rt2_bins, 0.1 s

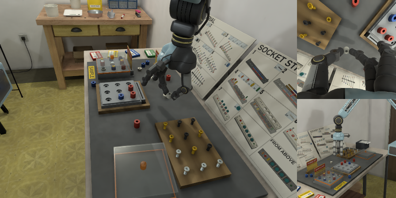R 632 267 111, -2 4 -100, -60 80 5, 14, tips 0 -20 176, 30 98 175, 0 18 178, -30 96 176. Camera 434 -233 483, 19 77 -61, 98 -18 7

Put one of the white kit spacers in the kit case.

0 110 133 128 129 128 133 255 128 128 128 128 128 128 128 128 128 128 128 128
